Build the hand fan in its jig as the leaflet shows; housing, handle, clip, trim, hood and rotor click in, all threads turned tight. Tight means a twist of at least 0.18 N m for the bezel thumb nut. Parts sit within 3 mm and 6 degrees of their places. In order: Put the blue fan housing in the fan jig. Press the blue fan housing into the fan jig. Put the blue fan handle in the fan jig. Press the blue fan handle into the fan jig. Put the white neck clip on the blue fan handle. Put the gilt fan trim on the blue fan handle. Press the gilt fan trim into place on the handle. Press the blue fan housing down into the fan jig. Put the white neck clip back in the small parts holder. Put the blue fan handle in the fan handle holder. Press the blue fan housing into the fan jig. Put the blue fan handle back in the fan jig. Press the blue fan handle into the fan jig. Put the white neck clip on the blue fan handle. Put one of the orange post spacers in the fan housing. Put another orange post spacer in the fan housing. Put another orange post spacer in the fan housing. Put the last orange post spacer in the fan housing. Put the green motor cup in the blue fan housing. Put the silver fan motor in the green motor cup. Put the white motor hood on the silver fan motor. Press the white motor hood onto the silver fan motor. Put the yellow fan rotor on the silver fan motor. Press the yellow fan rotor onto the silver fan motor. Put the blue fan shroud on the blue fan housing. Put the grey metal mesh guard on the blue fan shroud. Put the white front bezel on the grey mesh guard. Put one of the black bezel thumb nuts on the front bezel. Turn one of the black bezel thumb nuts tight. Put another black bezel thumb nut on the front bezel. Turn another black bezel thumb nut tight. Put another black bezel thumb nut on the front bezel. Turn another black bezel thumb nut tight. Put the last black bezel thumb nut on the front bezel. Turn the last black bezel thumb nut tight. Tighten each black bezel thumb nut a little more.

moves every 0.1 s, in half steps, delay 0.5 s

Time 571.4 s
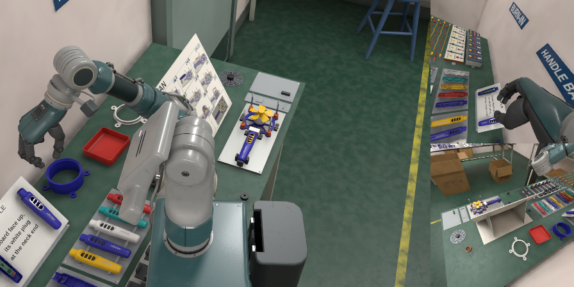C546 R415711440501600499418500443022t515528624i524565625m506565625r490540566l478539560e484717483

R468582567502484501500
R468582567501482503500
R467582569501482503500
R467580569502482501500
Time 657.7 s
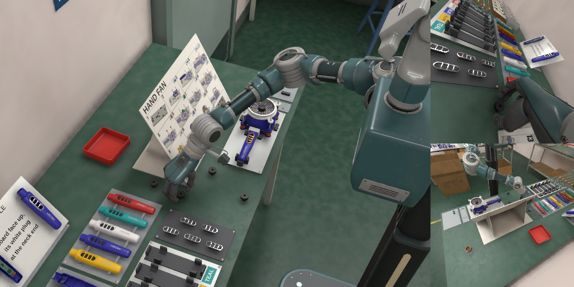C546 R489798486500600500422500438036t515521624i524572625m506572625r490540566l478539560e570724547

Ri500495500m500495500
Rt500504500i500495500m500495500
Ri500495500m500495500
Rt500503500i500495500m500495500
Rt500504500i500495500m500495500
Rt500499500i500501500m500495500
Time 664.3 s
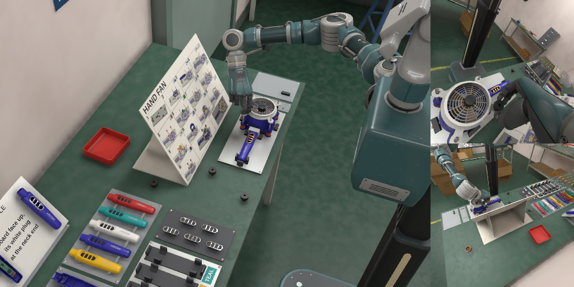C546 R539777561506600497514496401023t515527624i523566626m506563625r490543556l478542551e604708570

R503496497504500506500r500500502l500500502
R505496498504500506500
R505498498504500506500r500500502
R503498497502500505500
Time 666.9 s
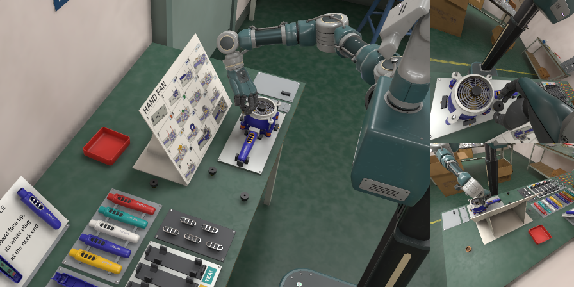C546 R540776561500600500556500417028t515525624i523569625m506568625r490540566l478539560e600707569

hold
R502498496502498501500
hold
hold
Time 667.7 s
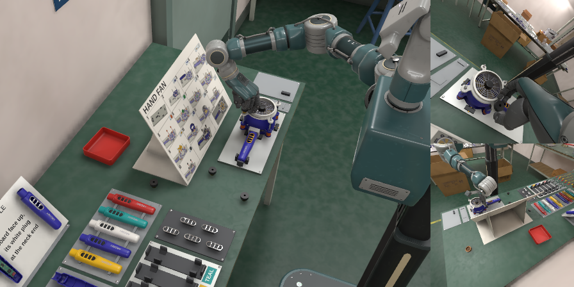C546 R540777561500600500593500463029t515525624i523569625m506568625r490540566l478539560e592707566

Re487468499
Re484470497
Re486466496
hold
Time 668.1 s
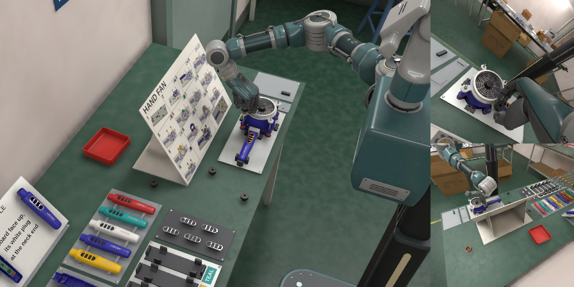C546 R540777561500600500593500463029t515525624i523569625m506568625r490540566l478539560e591704566

hold
hold
hold
Rt500503500i500498500m500497500
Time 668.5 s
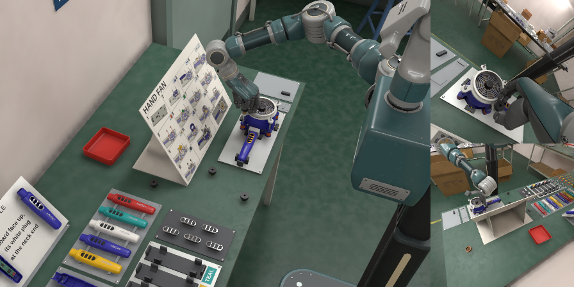C546 R540777561500600500593500463029t515525624i523569625m506568625r490540566l478539560e588697567

Rt500506500i500495500m500495500
Ri500495500m500495500
Rt500505500i500495500m500494500
Rt500502499i500498499m500498499
R501498498t501508498i500496499m500497498r500500498l501500498
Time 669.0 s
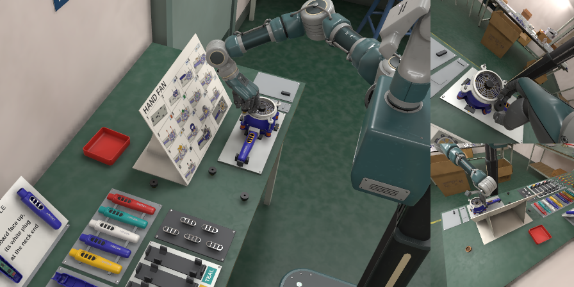C546 R540777561500600500593500463028t515525624i523569625m506568625r490540566l478539560e587695566

Rt501513496i499494498m500495497r500500497
Rt501514496i499493498m500493497l501500497
Rt501514496i499492498m500492497r500500497
R502498496500514500500r500500497l501500497
R501498498500530500500r500500497
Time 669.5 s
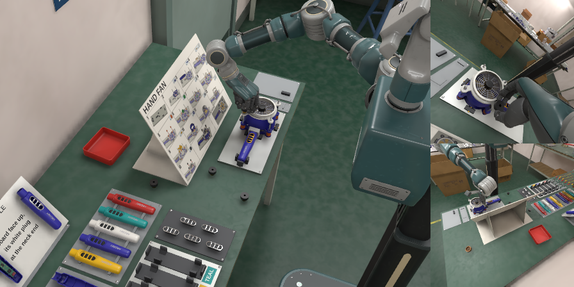C546 R540777561500600500593500463020t515529625i524565626m506564626r490540566l478539560e587695566

R501498498500556500500r500500497l500500498
R501498498500578500500t502514496r500501497l500500498e532504511
R501498498499596502500
R501498498501606503500t503514496r500501498l500501498
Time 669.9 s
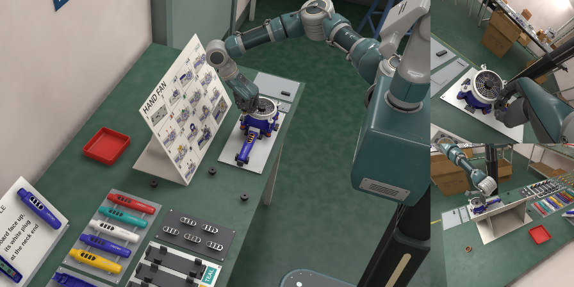C546 R540777561500600500593500462018t515531624i524564625m507563625r490540562l479539557e587695566

R503498497499610502500e581502523
R503498497500610500500
R503498499500610500500r499501499l500501499
R503498499500610500500e598488511
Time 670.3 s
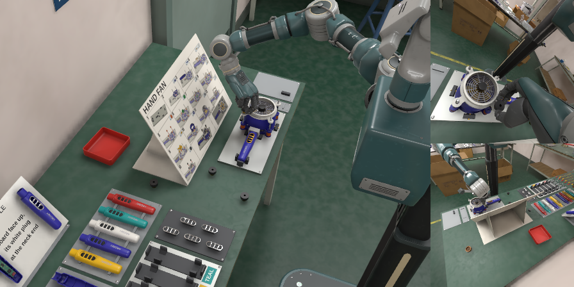C546 R540777561501600500567500426018t514531624i524564625m507563625r490541559l479539554e591696568

R503498497501610503500
R502498496501608503500r500501499l500501499
R503498497501594503500
R501498498500578500500
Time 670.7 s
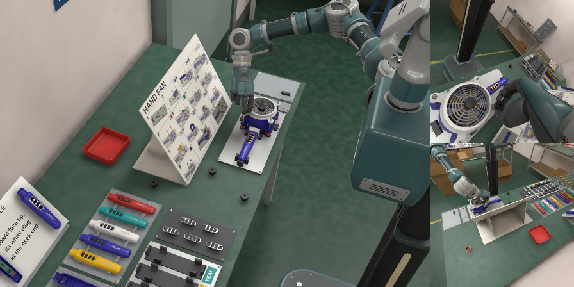C546 R540777561501600501495501400018t515531624i524563625m507563625r490541557l479540552e607696572

R501500498500568500500
R502498496502562501500
R502498496502558501500
R502500496500554500500
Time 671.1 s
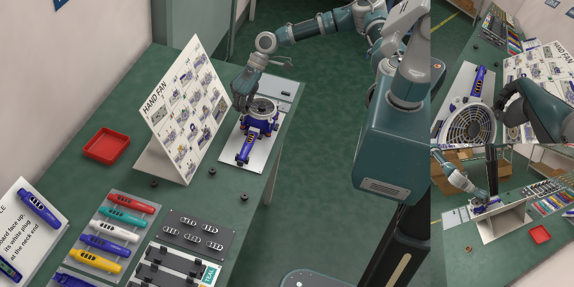C546 R540777561501600500427501432018t515531624i524563625m507563625r490542556l478542551e626693573

R502498496500554500500
R502498494500556500500
R502500496502560501500
R502498496502564501500
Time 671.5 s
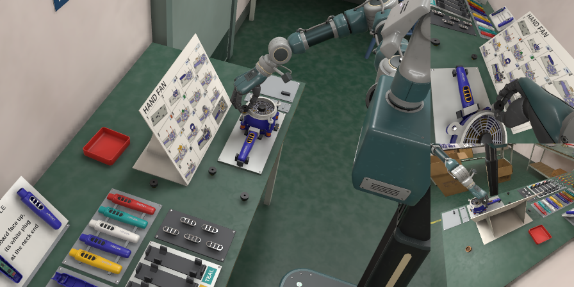C546 R540777561501600501404501473018t515531624i524564625m507563625r490543556l478542551e635692573

R502498496500568500500
R500498496499582502500e458506506
R500498496502600501500
R499498497502610501500
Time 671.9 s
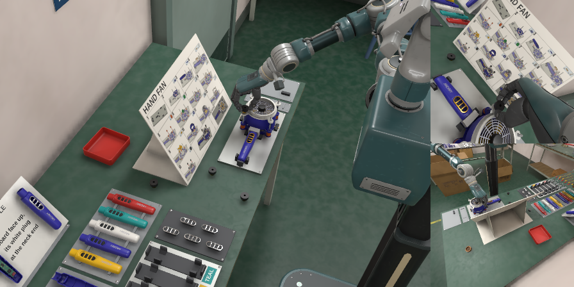C546 R541777561501600500401501512018t515531624i524563625m507563625r490543556l478542551e637692572

R499498497500612500500t504514496i498493498m499493498r500501500
R499498497500612500500e401522493
R499498497501612498500
R499498497501604498500e412520482
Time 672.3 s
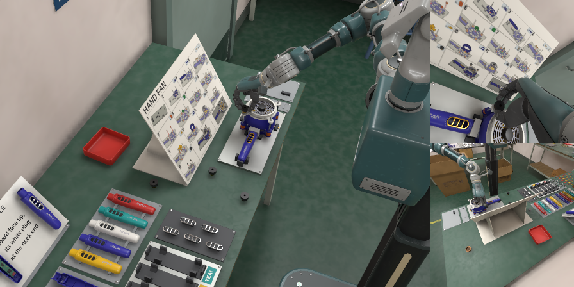C546 R541777561500600500420500561018t515531624i524563625m507563625r490543556l478542551e633694573

R502498496501594498500
R502498496501574498500
R501498498500552500500
R501498498500528500500
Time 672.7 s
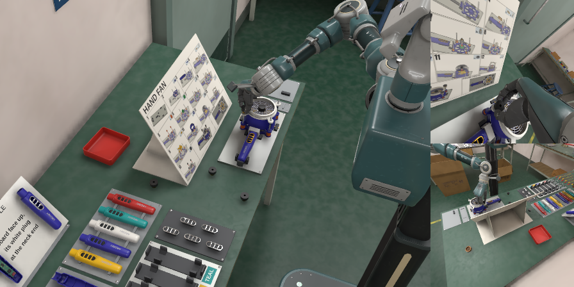C546 R541777561499600500487500599018t515531624i524563625m506563625r490543556l478542551e614698573

hold
hold
Rt502512497i499494498m500495498
Rt501504499i500498499m500498499
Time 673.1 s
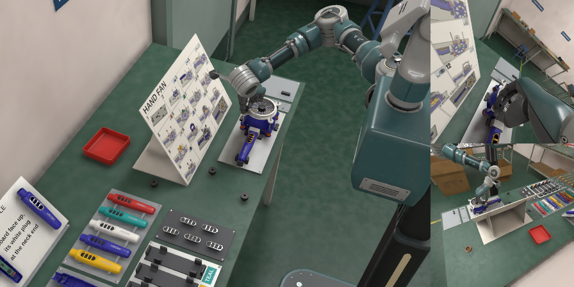C546 R540777561500600501546499589018t516531624i524564625m506563626r490543556l478542551e600702570

Rt500499500i500501500m500501500
Rt500499500i500501500m500501500
Rt500498500i500502500m500502500
Rt500498500i500502500m500502500
Rt500496500i500504500m500504500
Rt500497500i500502500
Rr500500503l500499501
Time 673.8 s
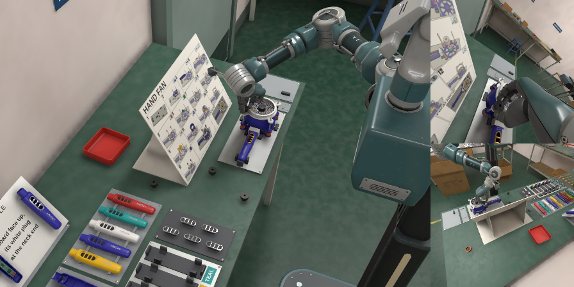C546 R540777561500600501552499585020t516529625i524565625m506564626r490543556l478542551e598703569

Rr500498506l501498505
R502498496500498500500r500499504l500498504e497492501
R502496496500486500500r500498505l501499506
R501494498500470500500r500499504
R503496499500444500500r500498503l501499504
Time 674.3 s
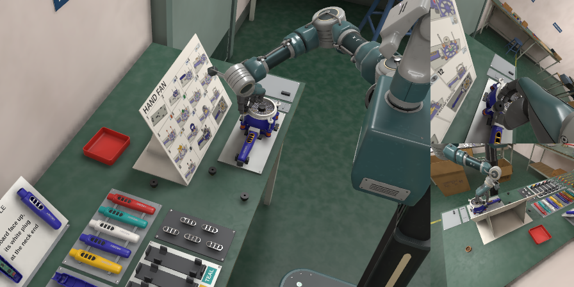C546 R540777561500600501552499585028t515525625i524568625m506568626r490543556l478542551e598703569

R503498499500422500500r500500502l500500502
R503498499500404500500r500500502l500500501
R501498498500396500500e584472516
R502498496500390500500
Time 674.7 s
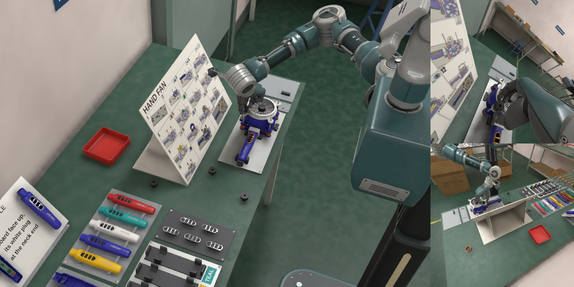C546 R540777561500600500547499588029t515525625i524568625m506568626r490541562l478540557e598702569

R502498496500390500500
R503498499500390500500
R500498500500390500500
R500498500499404502500
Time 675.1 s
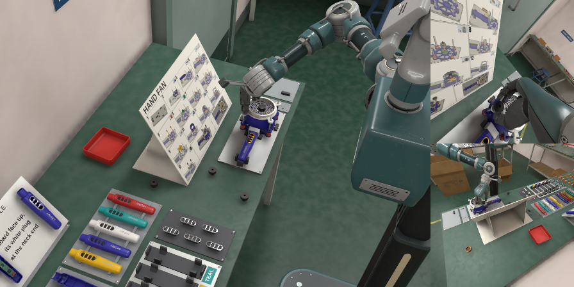C546 R540776561500600500491500600029t515525625i524568625m506568626r490541566l479539559e608699572

R500498500499422502500
R501498498500434500500
R500498500500438500500
R500498500499442502500
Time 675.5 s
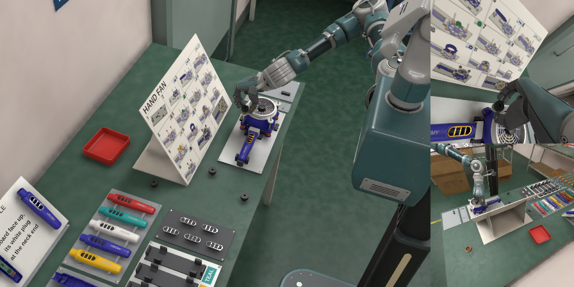C546 R541776561501600500423501564029t515525625i524568625m506568626r490540566l479539559e628695573

R500498500499444502500
R501500498500446500500e485492505
R500500496501444498500
R500498496500438500500
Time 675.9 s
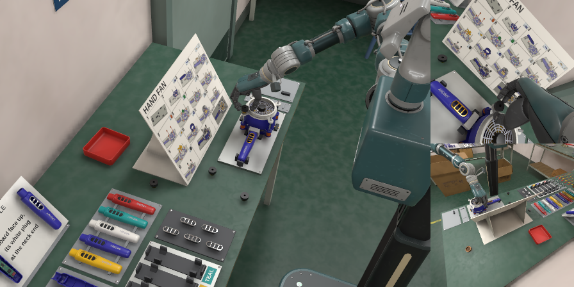C546 R541776561501600501401501513029t515525625i524568625m506568626r490540566l479539559e637693572

R500500494498434499500e473518502
R500496496499430502500
R500498496500416500500
R499496497500400500500
